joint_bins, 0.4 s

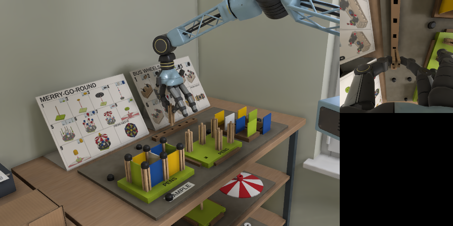R joints -5 72 41 56 -43 67 -161, 871 323 132, -4 -3 -100, -93 -38 5, 12, tips 0 -20 174, 30 109 169, 0 15 177, -30 109 169. Torso joints 619. Camera -377 848 627, 86 -36 -36, -40 -91 -5

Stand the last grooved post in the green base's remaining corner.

139 92 133 178 135 120 146 1 128 128 128 128 120 132 128 128 128 128 120 132 128
